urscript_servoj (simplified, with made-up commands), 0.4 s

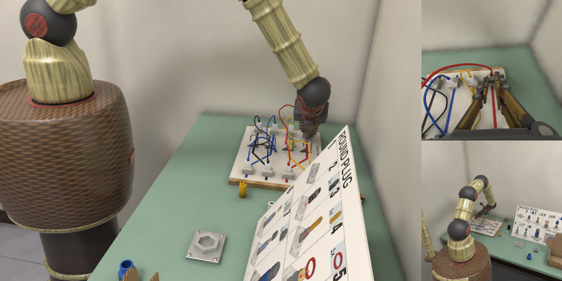R joints 3 48 30 69 70 50 45, 738 167 55, 18 71 -68, 97 -23 1, 15. Torso joints 254. Camera 468 -887 531, -4 89 -45, 100 4 0
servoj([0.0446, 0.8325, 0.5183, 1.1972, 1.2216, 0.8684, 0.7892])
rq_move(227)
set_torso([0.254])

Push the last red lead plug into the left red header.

servoj([0.0455, 0.8159, 0.5271, 1.2125, 1.2298, 0.8650, 0.7756])
rq_move(194)
